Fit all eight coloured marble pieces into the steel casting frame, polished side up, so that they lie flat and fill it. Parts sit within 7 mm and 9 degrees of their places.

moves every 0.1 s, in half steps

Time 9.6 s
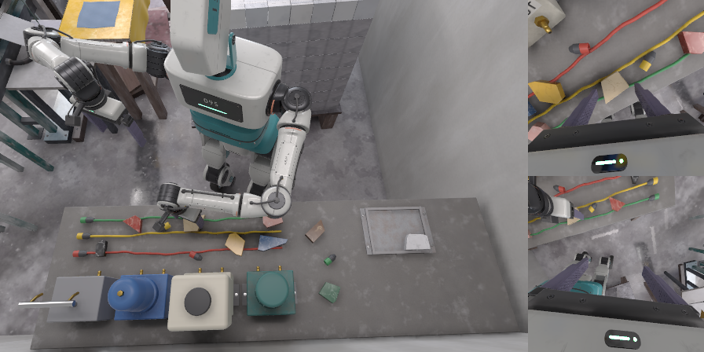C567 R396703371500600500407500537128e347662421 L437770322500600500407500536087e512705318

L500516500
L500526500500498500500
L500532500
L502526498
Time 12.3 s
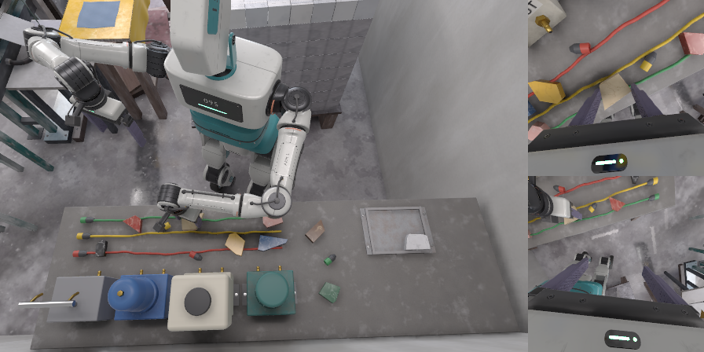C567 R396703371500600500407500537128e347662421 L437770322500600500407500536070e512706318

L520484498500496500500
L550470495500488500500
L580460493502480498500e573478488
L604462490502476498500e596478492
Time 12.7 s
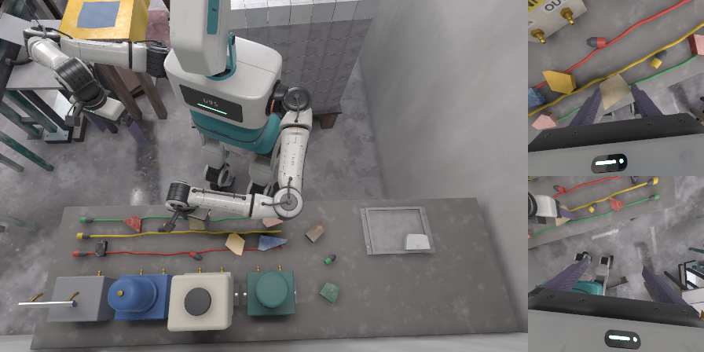C567 R396703371500600500407500537128e347662421 L447765321500600500404500527070e522703316

L620472489500472500500e618486502
L626486490500470500500
R500500500 L628496490502470498500
L626500490502470498500
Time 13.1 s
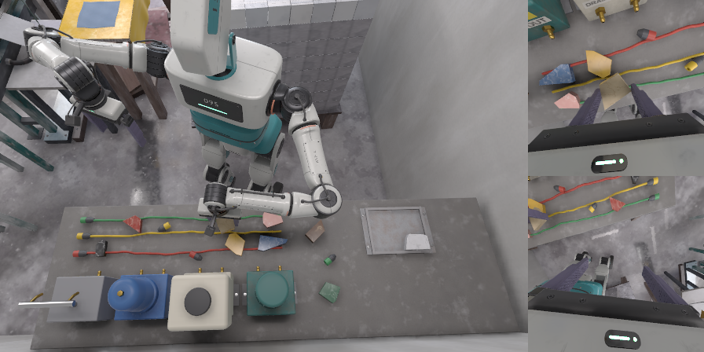C567 R396702371500600500407500537128e347662421 L474761318499600500400499506070e549701318

L626498488502470498500
L628500490502470498500
L626500490502470498500
L626500488500470498500
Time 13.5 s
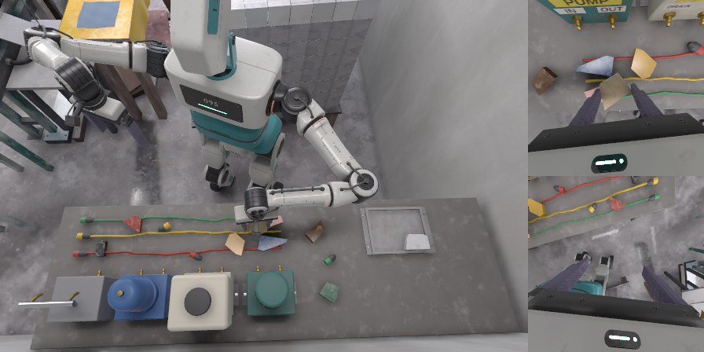C567 R396703371500600500407500537128e347662421 L502761315500600500401500483070e575700331

L626498488500470498500
L626498490502470500500
L626500490502470500500
L626498488500470498500
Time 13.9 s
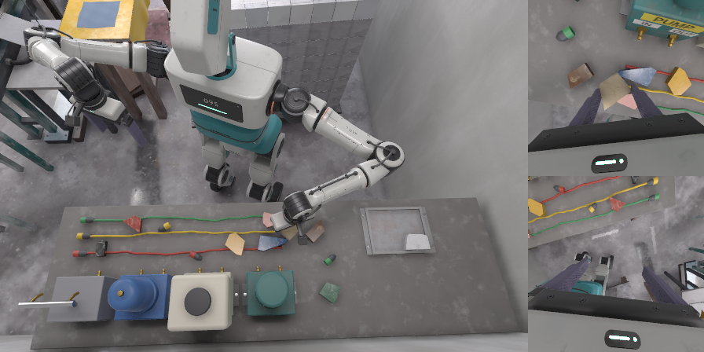C567 R396703371500600500407500537128e347662421 L529761312499600501408499461070e594695351

L624498488500470498500
L624498488500472498500
L626500490500472498500e528482572
L626500490500470498500
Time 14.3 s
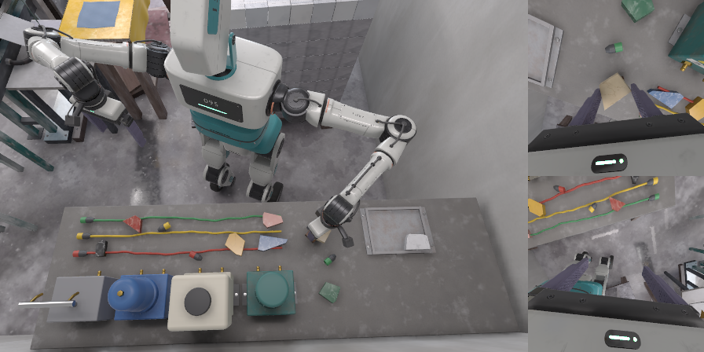C567 R396703371500600500407500537128e347662421 L553761310500600500417500444070e603689369

L624498488500470498500
L624498488500470498500
L624498488500470498500
L626500490500470498500
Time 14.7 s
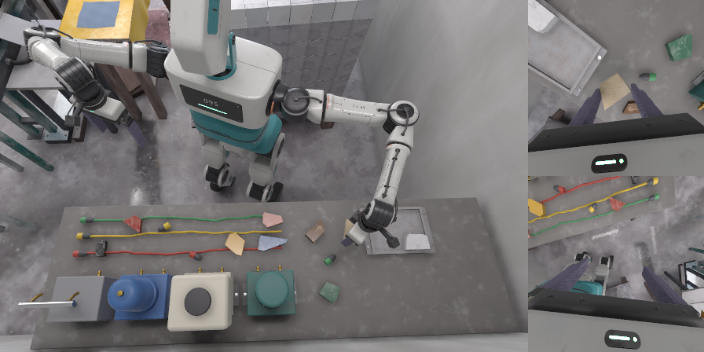C567 R396703371500600500407500537128e347662421 L581761307500600500432500427070e605687378

L622500489500472498500e502504510
L608508489500474498500
L590518491500478498500
L560530495500486498500
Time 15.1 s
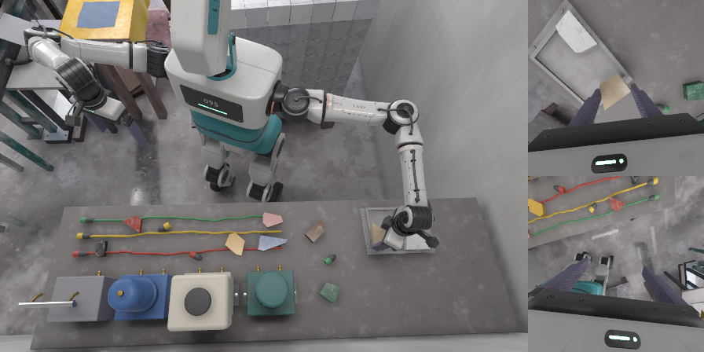C567 R396703371500600500407500537128e347662421 L608763304499600500450500413070e605687379

L530538496500494498500
L507532497
L500518498
L498506500
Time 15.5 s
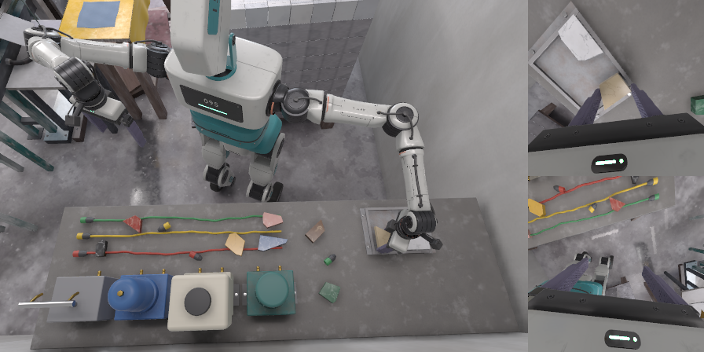C567 R396703371500600500407500537128e347662421 L612769304500600500452500412070e605688377

hold
hold
hold
L500502500
L498504498500498500500
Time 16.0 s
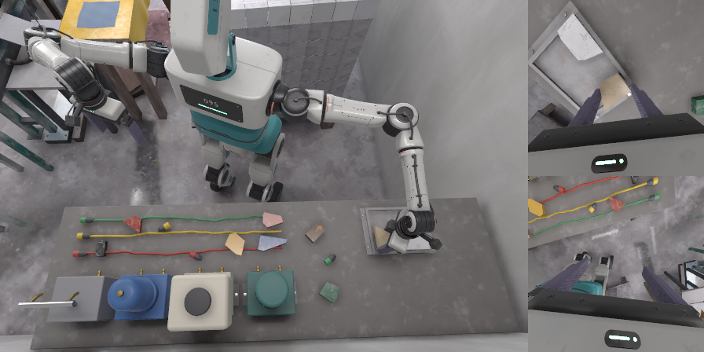C567 R396703371500600500407500537128e347662421 L612770304500600500452500412070e605688377

L498506498
L498508500
L500510500
L500508500
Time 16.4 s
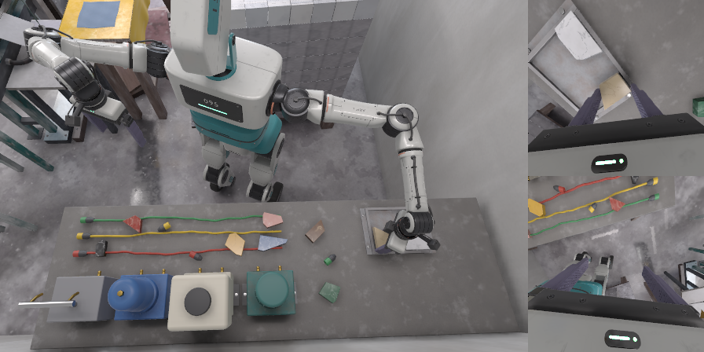C567 R396703371500600500407500537128e347662421 L612772304500600500453500412070e605688376

L500508500
L500508500
L500508500
L500508498
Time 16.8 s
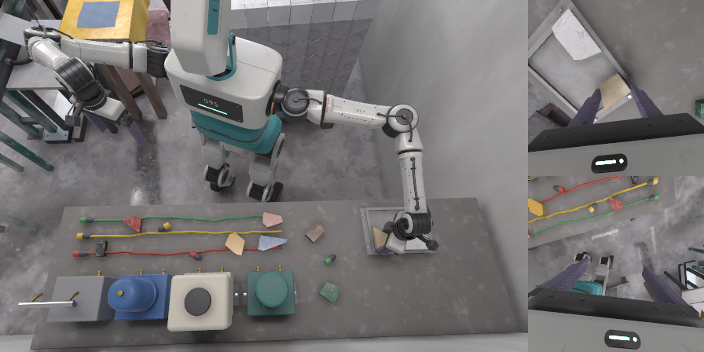C567 R396703371500600500407500537128e347662421 L612774304500600500453500412070e604688376

L498508498
L498508498
L498506498
hold
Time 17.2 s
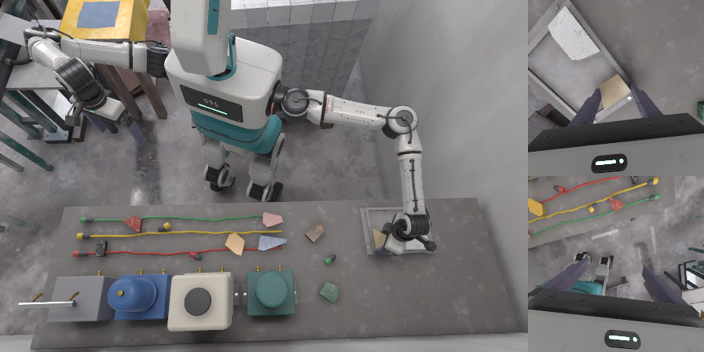C567 R396703371500600500407500537128e347662421 L612776303500600500453500412070e604688375

hold
L498502500500500500514
L500502500500500500507
hold
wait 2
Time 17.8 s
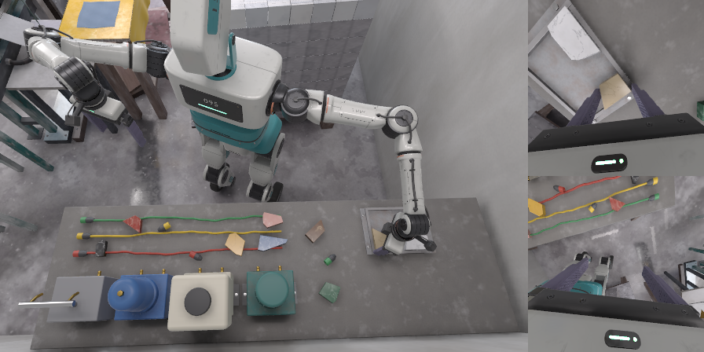C567 R396703371500600500407500537128e347662421 L611776303500600500453500412082e604688375

hold
L500496500
L500490500
L495478497
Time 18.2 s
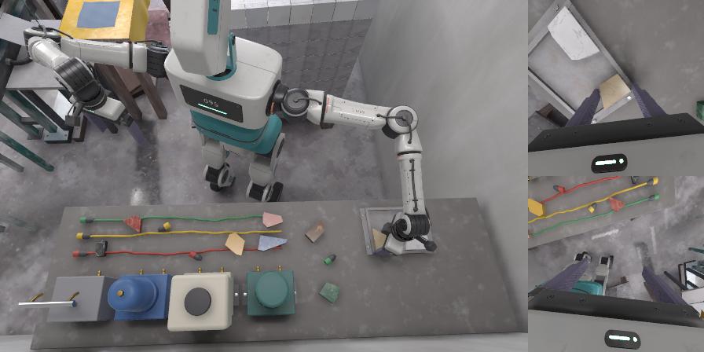C567 R396703371500600500407500537128e347662421 L611775303500600500453500412077e604688375

L490462492
L477452476500498500500
L454456454500496500500
L432470434500494500503
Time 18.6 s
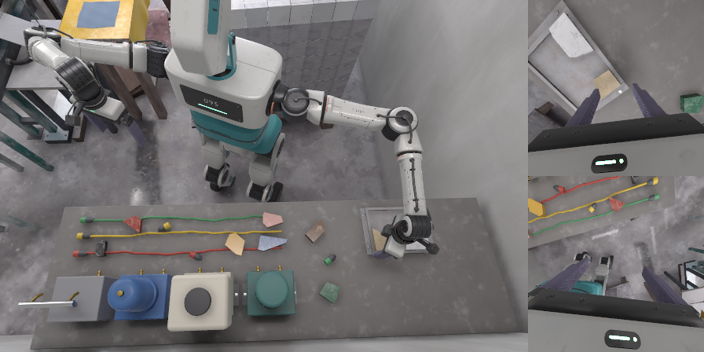C567 R396702371500600500407500537128e347662421 L606766298500600500454500411077e604689372

L422486421500492500500
L415496417500492500500
L412500413500492500500
L412500413500492500497e452516411
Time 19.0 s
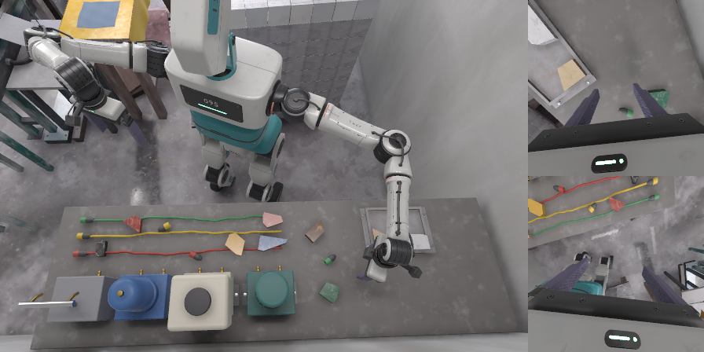C567 R396703371500600500407500537128e347662421 L590764282500600500459500409080e596694354

L412500413500492500500e441512414
L419500420498492500500
L430508432498494500500
L451514448498496498500
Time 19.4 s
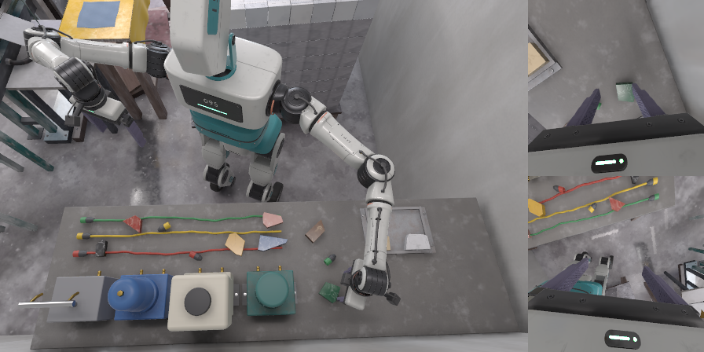C567 R396703371500600500407500537128e347662421 L569765263500600501465500406075e582697337

L472524471
L490526488
L498520498
L500512500
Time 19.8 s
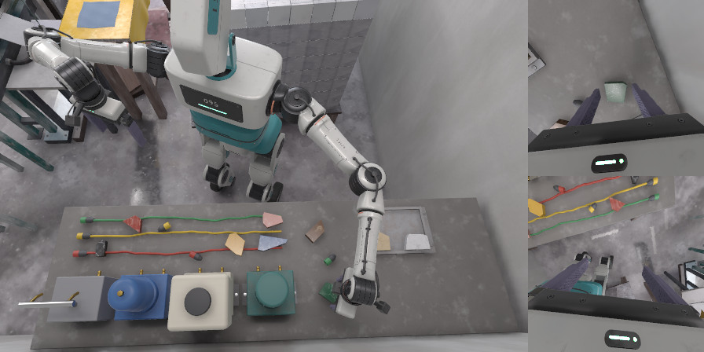C567 R396703371500600500407500537128e347662421 L565770259500600500466500406075e578699333

hold
hold
hold
L500508500
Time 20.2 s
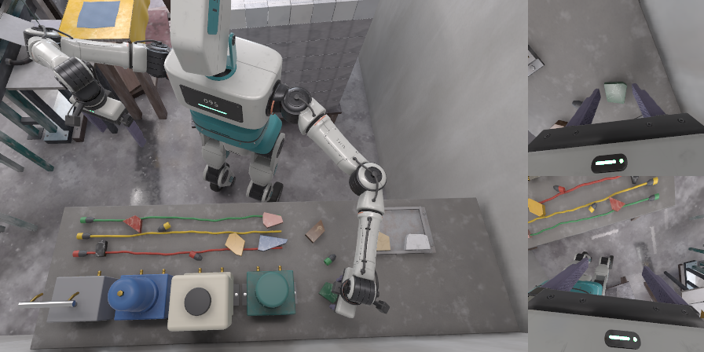C567 R396703371500600500407500537128e347662421 L565770259500600500466500406075e578699333

L502516500
L502526500
L502532500
L500526500
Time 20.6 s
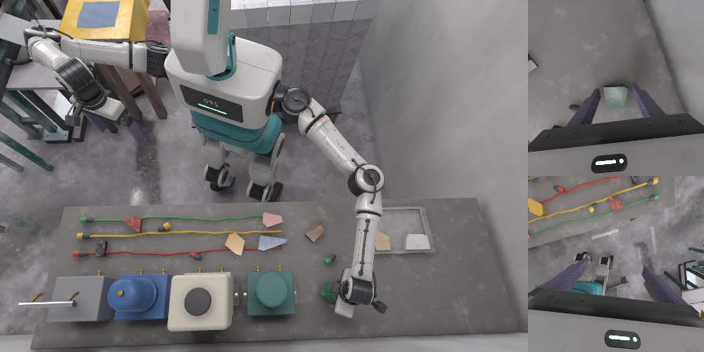C567 R396703371500600500407500537128e347662421 L566776259500600500466500406075e578701333

L500516500
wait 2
L500500500500500500460
L500500500500500500460
L500500500500500500460
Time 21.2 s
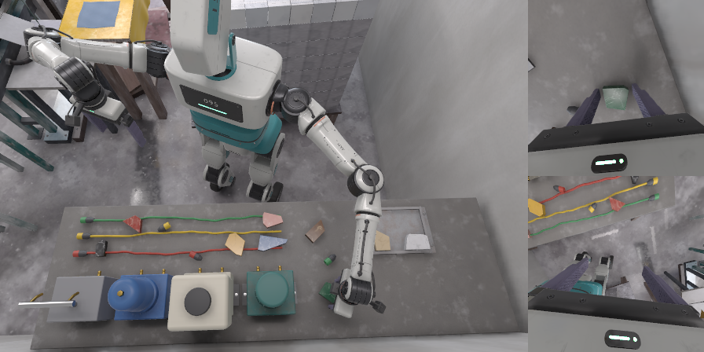C567 R396703371500600500407500537128e347662421 L566778259500600500466500406075e577701333

hold
L500500500500500500460
L500500500500500500490
L500498500500500500490
L500494500500500500490
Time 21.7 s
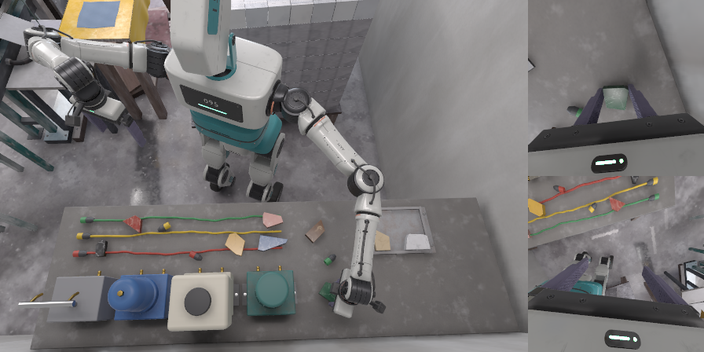C567 R396703371500600500407500537128e347662421 L566778259500600500466500406058e577701333

L500486500
L500478500
L500474500
L500474500
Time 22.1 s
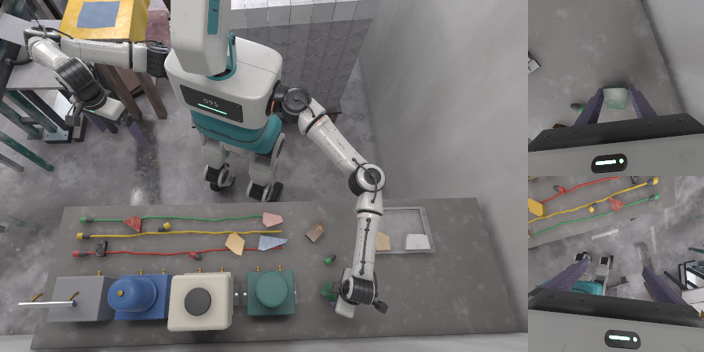C567 R396703371500600500407500537128e347662421 L566773259500600500466500406058e578700333

L500478500
L500484498
hold
L498496500
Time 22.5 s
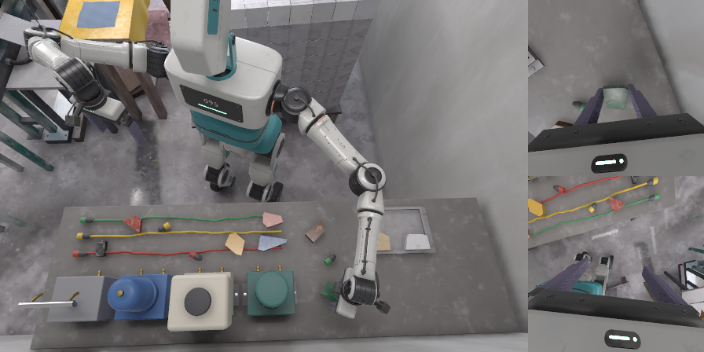C567 R396703371500600500407500537128e347662421 L566770259500600500466500406058e578699333

hold
hold
hold
L505494503500506502500
L512488510500516502500
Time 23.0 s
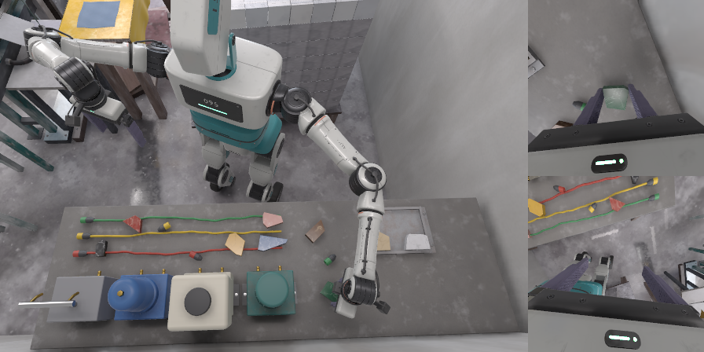C567 R396703371500600500407500537128e347662421 L566770259500600500464500407058e578699333

L527476523500536500500
L542470537500558500500
L556476546502576502500
L563488553502588500500
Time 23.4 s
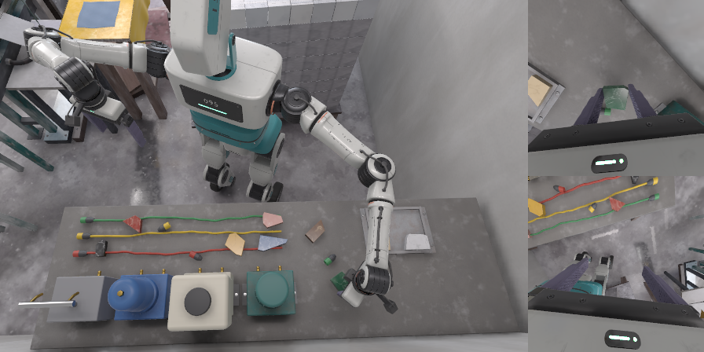C567 R396703371500600500407500537128e347662421 L575765266500600500430500429058e586697341

L565496555500592500500
L565498555500592500500
L565498555502592500500
L565498555502594500500
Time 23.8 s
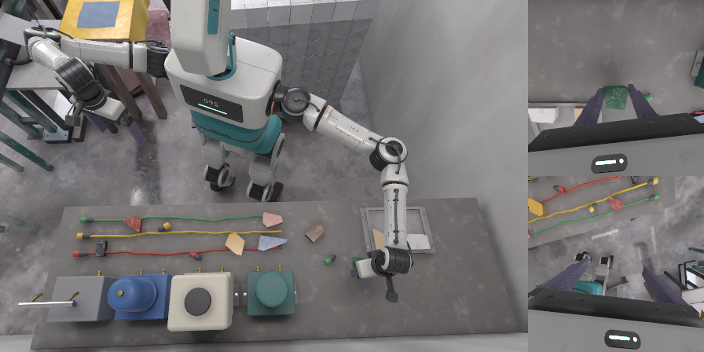C567 R396703371500600500407500537128e347662421 L589764278500600500400500491058e595694353

L565498555500594500500
L565498555500592500500
L565500555502592500500
L565500555502594500500
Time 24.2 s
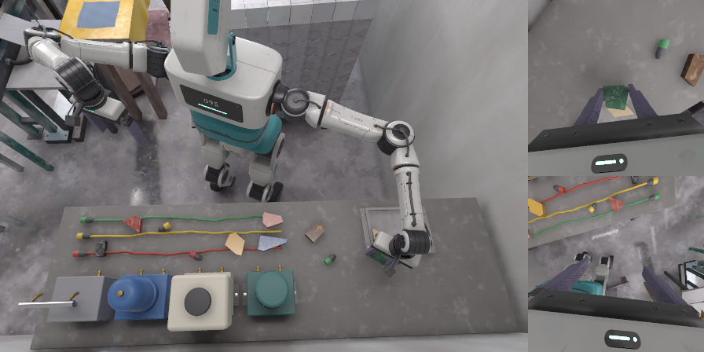C567 R396703371500600500407500537128e347662421 L604764290500600500418500558058e601691364

L565498555500594500500e518490550
L565498553500592500500e513494548
L558502548500582498500e510492541
L551508541502570498500e506492531
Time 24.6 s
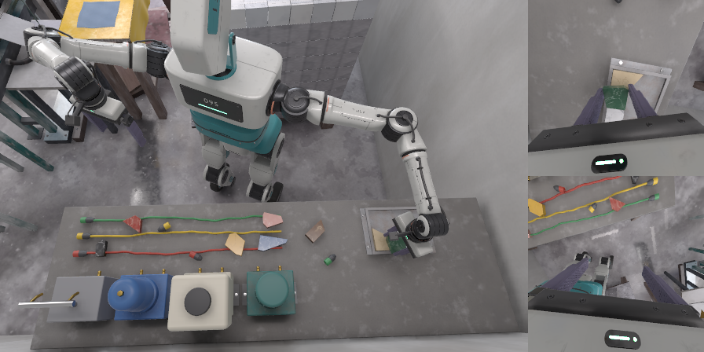C567 R396702371500600500407500537128e347662421 L618765301500600500472500596058e604688374

L534518528502548498500e503498518
L517526513500524500500
L507522505500510500500
L502514502
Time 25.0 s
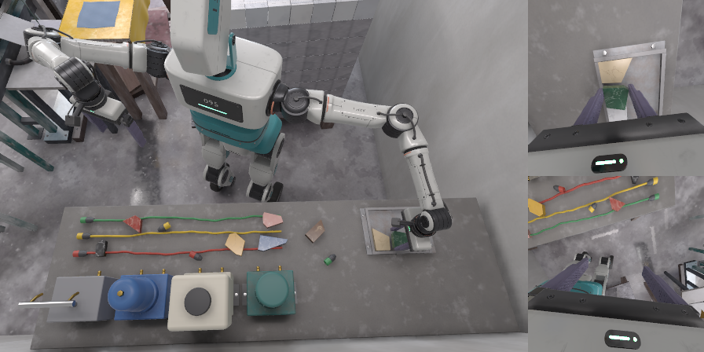C567 R396703371500600500407500537128e347662421 L623769305500600500496500600058e605688376

hold
L498502500
hold
hold
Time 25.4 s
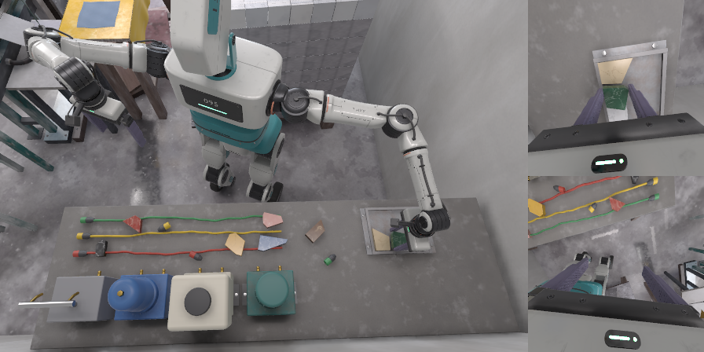C567 R396703371500600500407500537128e347662421 L623770305501600500496500600058e605688376

L500498500
L500498498500502500500
L499500496
L500502498
L500504500
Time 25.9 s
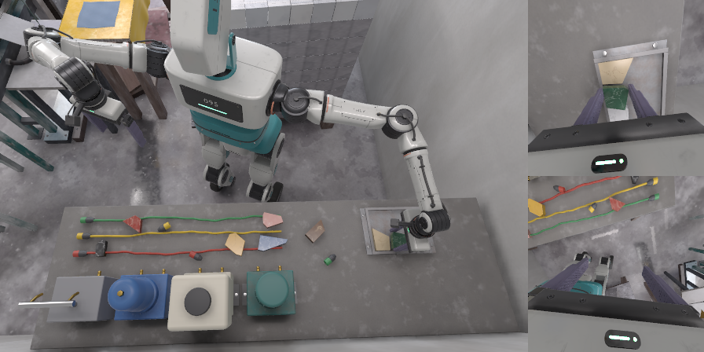C567 R396703371500600500407500537128e347662421 L623771304500600500497500600058e604688376

L500506500
L500508500
L500508500
L500508500
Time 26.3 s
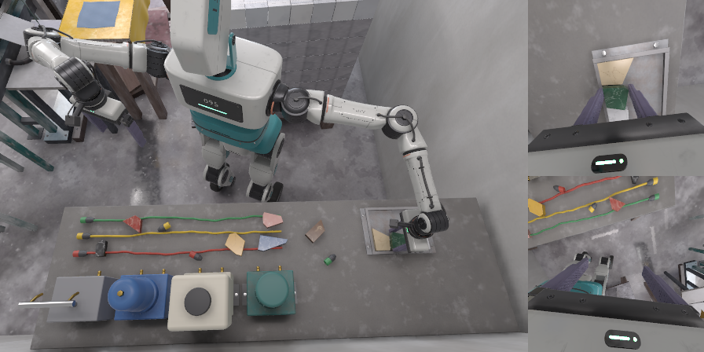C567 R396703371500600500407500537128e347662421 L623773305500600500497500600058e604688375

L500508500
L500508500
L500508498500502500500
L499508496
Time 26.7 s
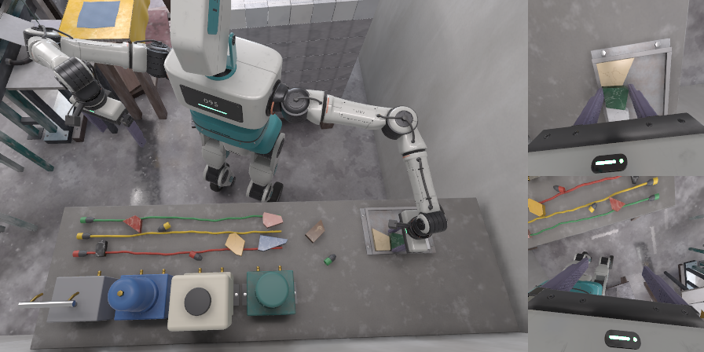C567 R396703371500600500407500537128e347662421 L623775304500600500498500600058e604689375

L499508496
L500508498
hold
hold
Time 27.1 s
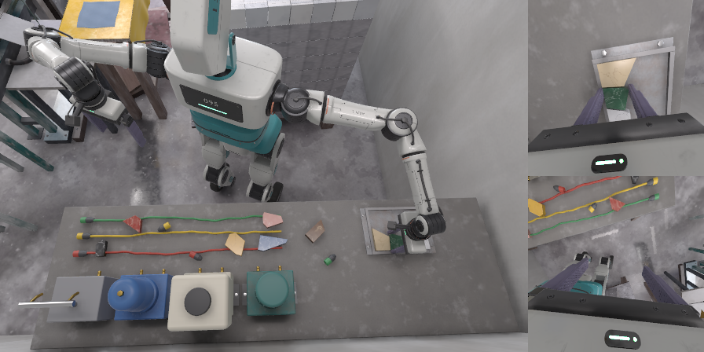C567 R396703371500600500407500537128e347662421 L623776304500600500498500600058e604689374

L500500500500502500514
L500500500500502500507
hold
hold
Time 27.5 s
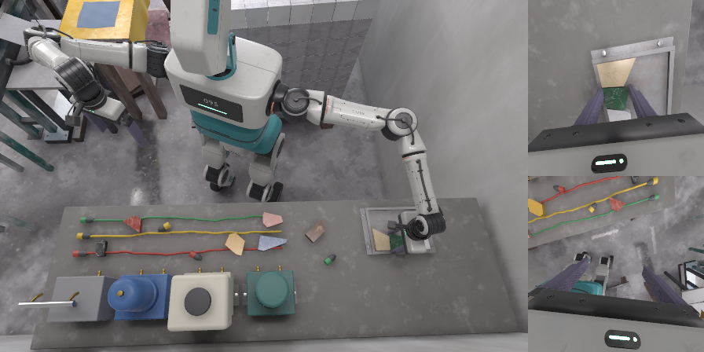C567 R396703371500600500407500537128e347662421 L623776304500600500499500600058e604689374

hold
hold
hold
L500494500
L498484500500498500500
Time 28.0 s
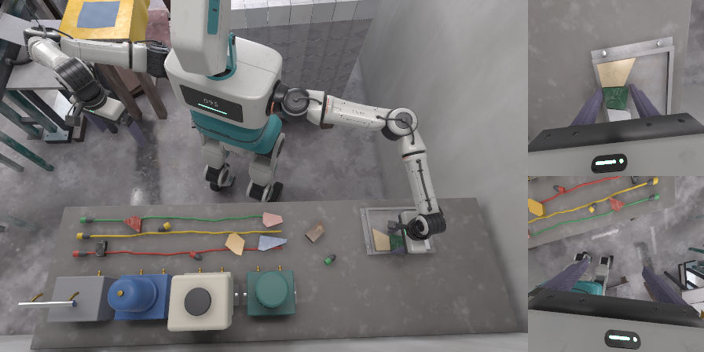C567 R396703371500600500407500537128e347662421 L623775304500600500499500600065e604689374

L488466500500496500500
L472452503500492500500
L442452507500484500500
L410462511500474500492
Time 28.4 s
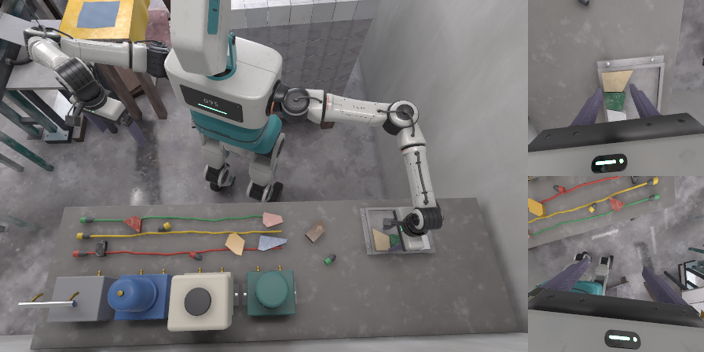C567 R396703371500600500407500537128e347662421 L613766305501600500489501599065e605687378

L387480514500466500500
L377494515500464502500e502502510
L373500516500462502500
L370500515500462502500
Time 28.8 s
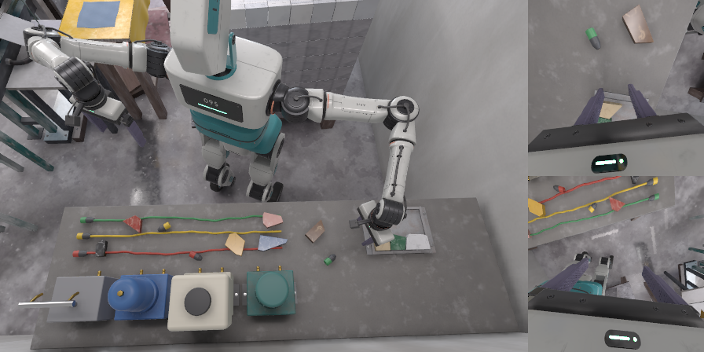C567 R396702371500600500407500537128e347662421 L587764309501600499462501593057e605686382

L369502517502462502500
L371502517503462504500
L383506514501466504500
L400510511500472502500
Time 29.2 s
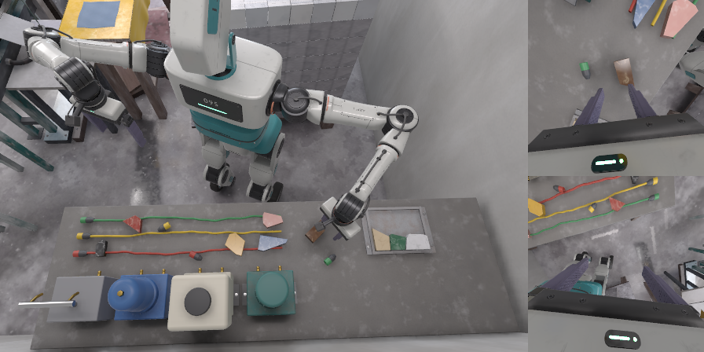C567 R396703371500600500407500537128e347662421 L561765312501600499439501579057e604688374

L434520509500482502500
L464530505500490502500
L486526503
L496516501
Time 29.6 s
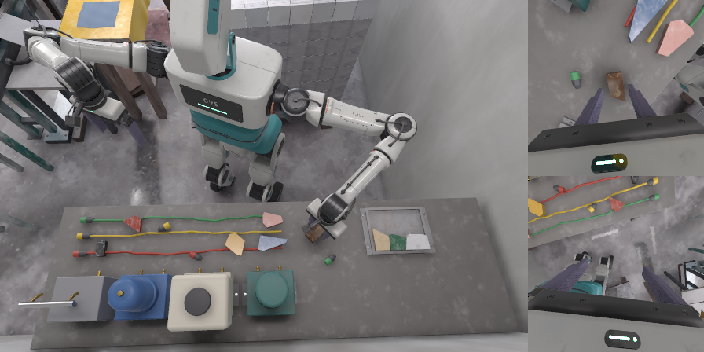C567 R396703371500600500407500537128e347662421 L554770313501600499434501575057e603689369

L500508500
hold
hold
hold
L500508500
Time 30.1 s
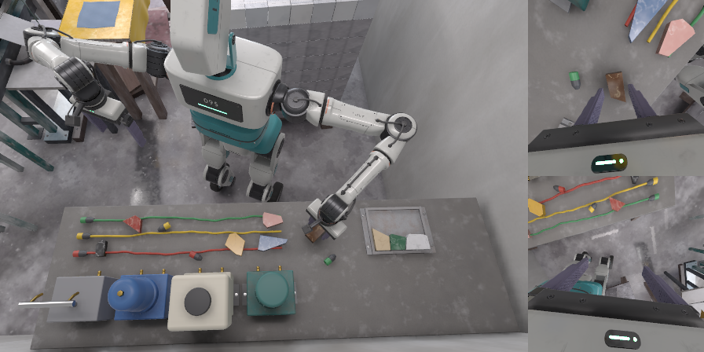C567 R396703371500600500407500537128e347662421 L554770313500600500434501575057e603689369

L502518500502498502500
L502528500
L500532500
L500526500
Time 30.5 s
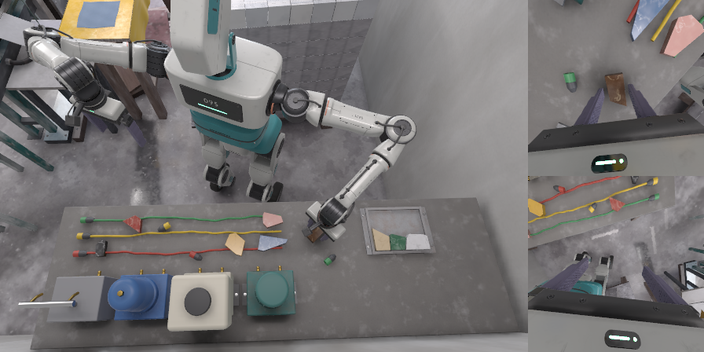C567 R396703371500600500407500537128e347662421 L554777314500600501433499574057e602690368

L500514500
L500506500
hold
hold
L500498500500500500460
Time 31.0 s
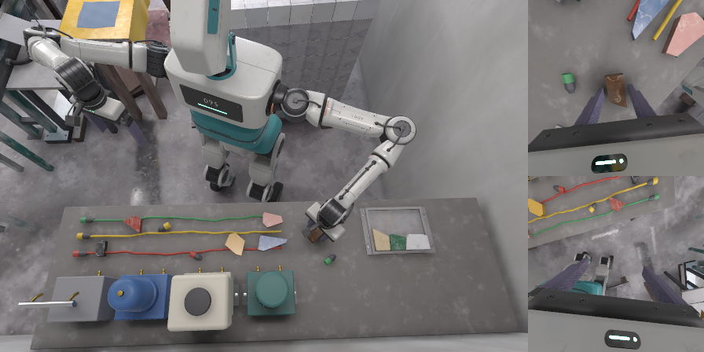C567 R396703371500600500407500537128e347662421 L554778314500600501433499574057e602690367

L500498500500500500460
L500500500500500500460
hold
L500500500500500500460
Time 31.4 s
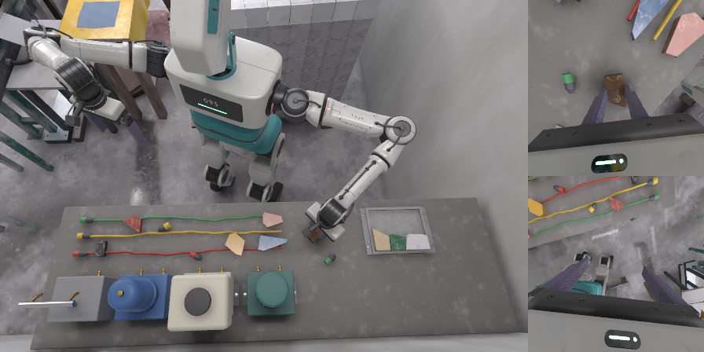C567 R396703371500600500407500537128e347662421 L554778314500600501433499574040e602690367

L500500500500500500490
L500500500500500500490
L500494500500500500490
L500488500
L500480500
L500474500
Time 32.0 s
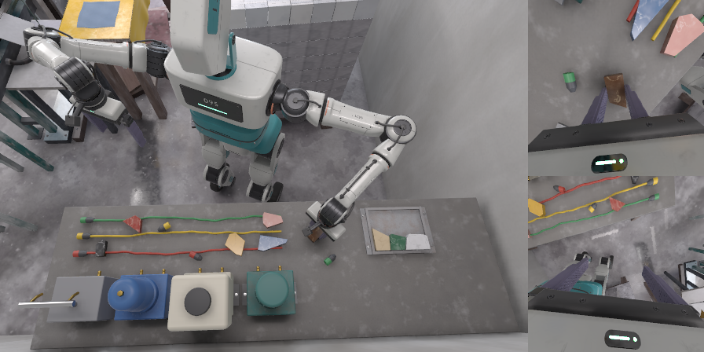C567 R396703371500600500407500537128e347662421 L554775314500600501433499574040e602689368

L500474500
L500478498
L500486500
L500492500
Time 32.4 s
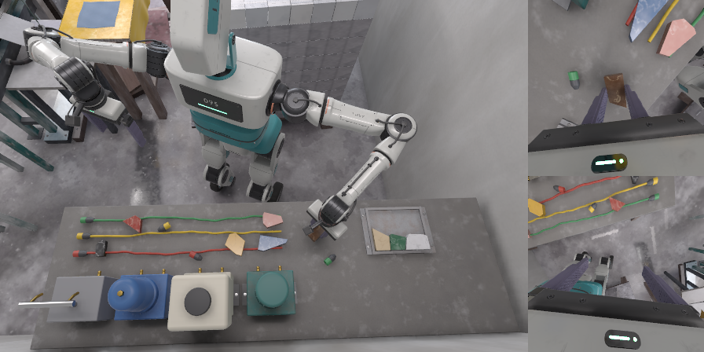C567 R396703371500600500407500537128e347662421 L554771314500600501433499574040e603689369

hold
hold
hold
L506494501500502500500
L519488504498506498500
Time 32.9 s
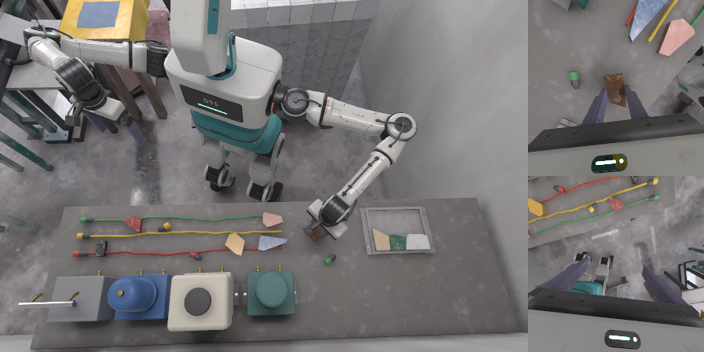C567 R396703371500600500407500537128e347662421 L554771313500600501433499575040e603689369

L547478511498516498500e513496544
L573472521500526500500e515488568
L597478528500532500500e511478579
L614488531500536500500e508480584
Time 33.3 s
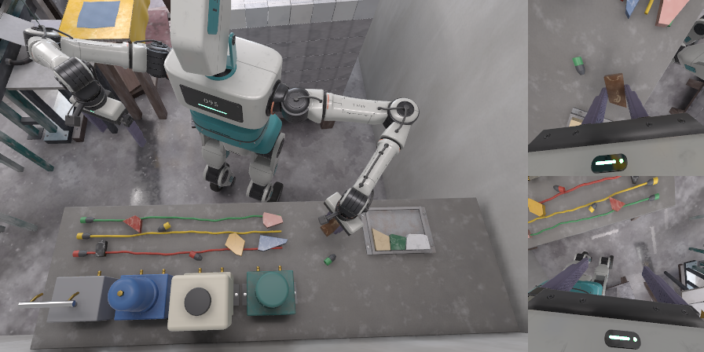C567 R396703371500600500407500537128e347662421 L569766317500600500448500585040e605686382

L618492532500538500500
L618498532500540498500
L618500532500540498500
L616500531500540498500
